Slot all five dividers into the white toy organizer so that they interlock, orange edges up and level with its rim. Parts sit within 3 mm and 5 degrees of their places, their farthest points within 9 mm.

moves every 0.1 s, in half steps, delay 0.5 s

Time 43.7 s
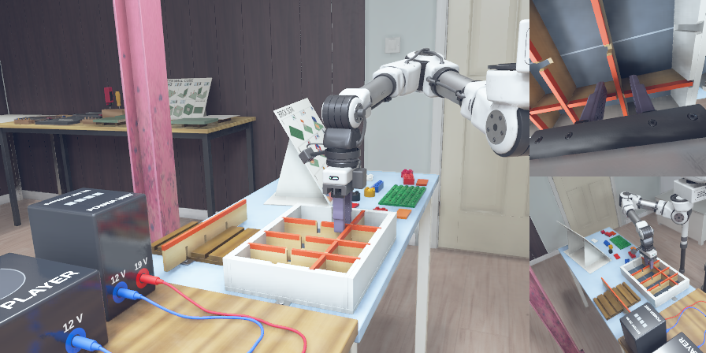C514 R540583475501600499541501591036e598509543

R412444515500444500500e442500480
R409454516500444500500e438504477
R409470516500442500500
R409484516501442503500
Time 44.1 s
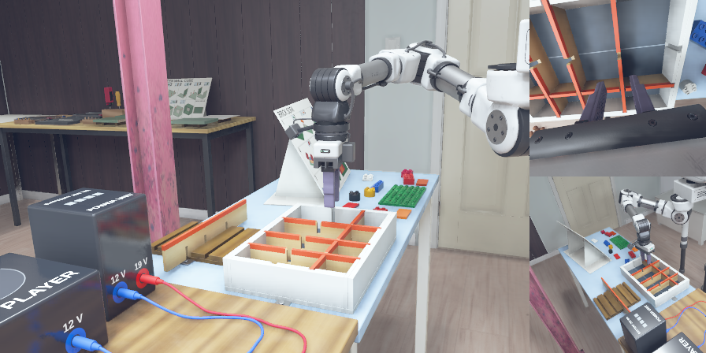C514 R533570476501600499527501596036e595505542

R411494517501444503500
R411500517502444501500
R409502516502442501500
R410502514500442500500
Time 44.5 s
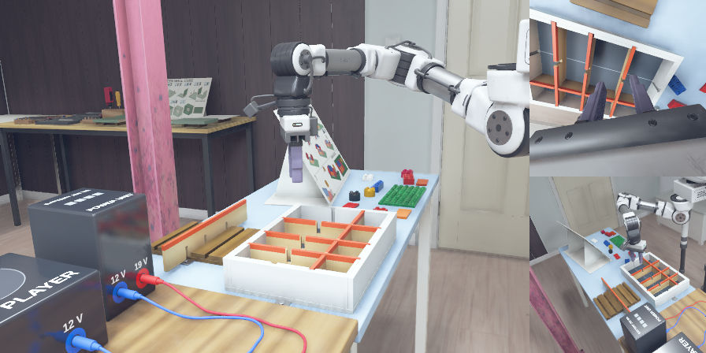C514 R514558480501600499487501599036e583506538

R412500515500444500500
R417500516501446503500
R430502513501456503500
R446502511501466503500
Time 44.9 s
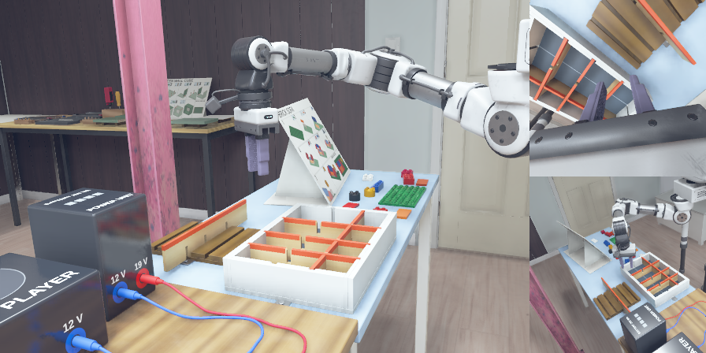C514 R495556483501600499448501585036e570509532

R467500507502478501500
R483500504502490501500
hold
R497500501
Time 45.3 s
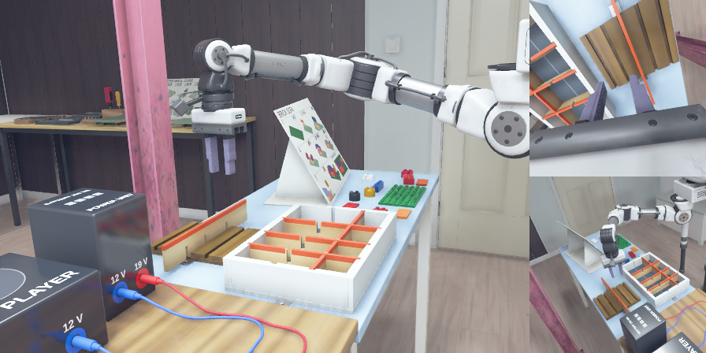C514 R477556486502600499418502557036e557512523

hold
R500500500500498500500
hold
hold
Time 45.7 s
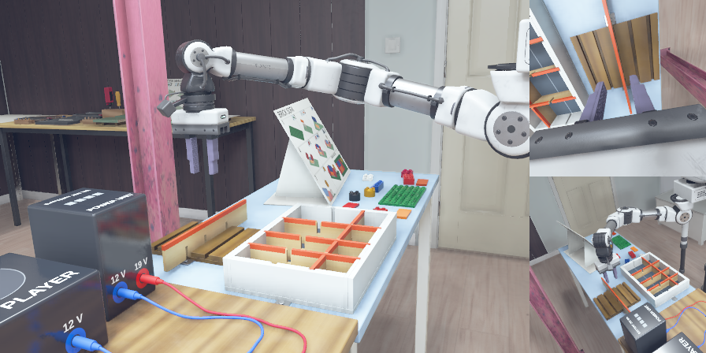C514 R469556487501600500409501542036e552512518

R500506500500500500488
R500516500
R500538500
R501560498
R501576498
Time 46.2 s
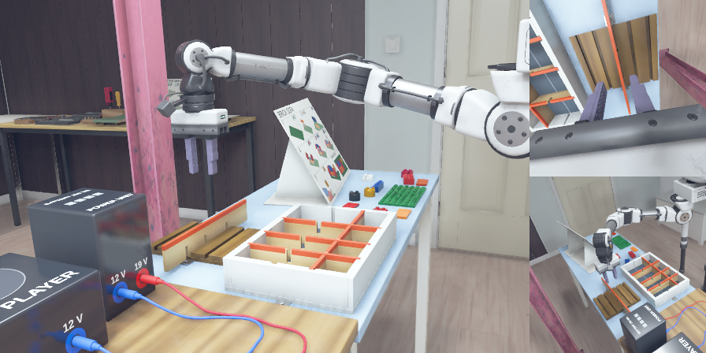C514 R468556487501600500409501541036e552512518

R500582500
R500584500
R499582502
R500568500
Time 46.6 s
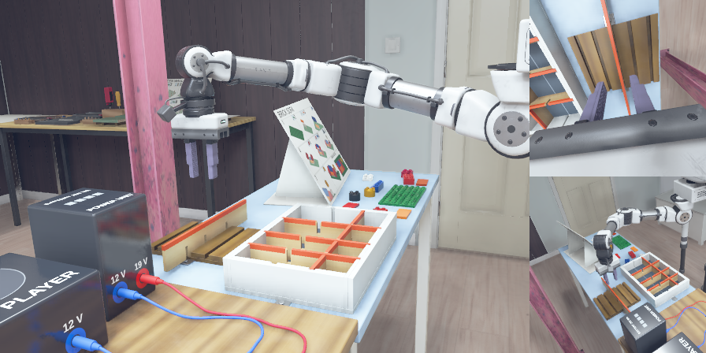C514 R468560487501600500409501541036e552514518

R500552500499500502476
R500530500
hold
hold
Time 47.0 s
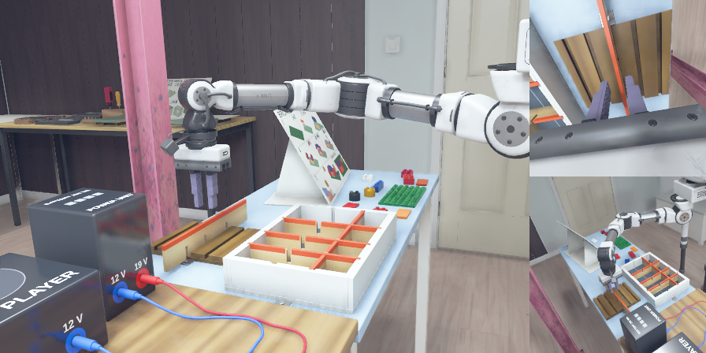C514 R469577487501600500409501541024e552522520

R500500500
hold
hold
hold
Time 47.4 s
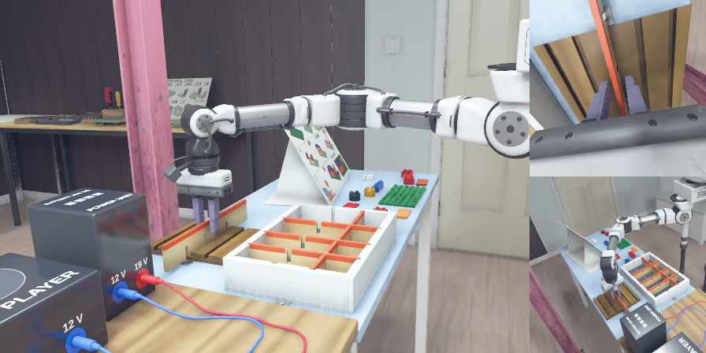C514 R469588487501600499409501541024e552528521

hold
R500494500
R500484500
R500462500
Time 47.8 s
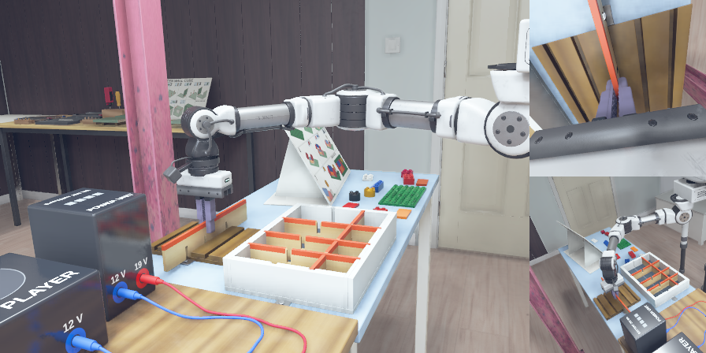C514 R469588487500600499409501541005e553528521

R500442500
R504430498
R509428494
R527440487
R549456479e527482522
R573478468e536494533
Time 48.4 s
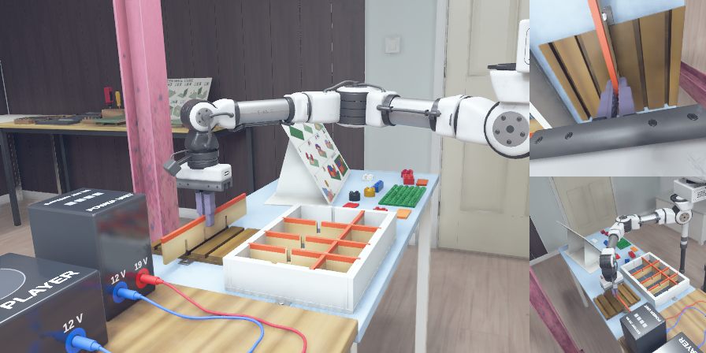C514 R469583487500600499409501541005e553526521

R587492460
R596498457
R600500455
R601502453
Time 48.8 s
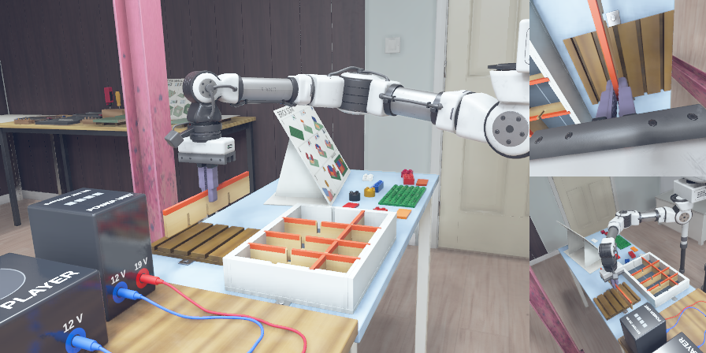C514 R473569485500600500409500541005e554519522

R600502455
R595502456
R588506459
R568518468
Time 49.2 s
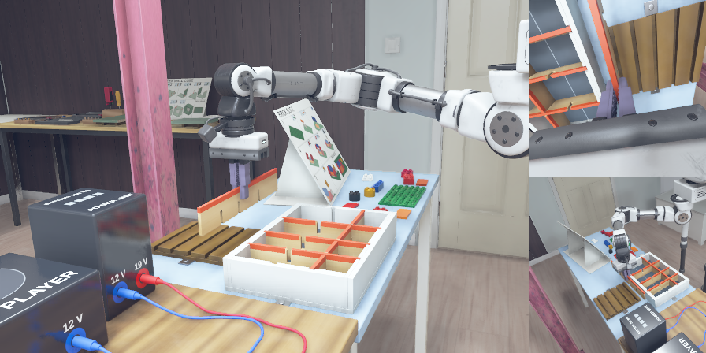C514 R491567477500600500409500541005e563518529

R547526478
R525524487
R508516495
hold
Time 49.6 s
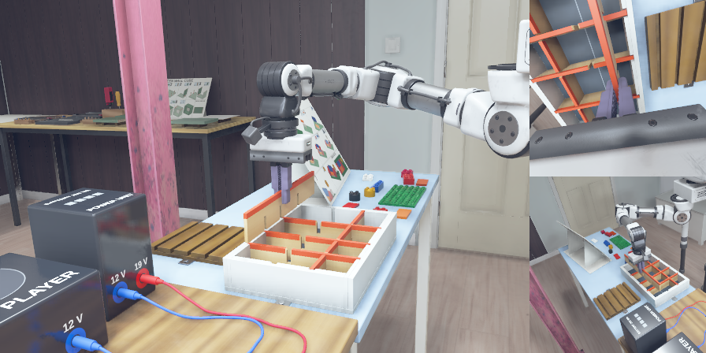C514 R512568468500600500409500541005e572516535

R500502500
hold
hold
R500506500
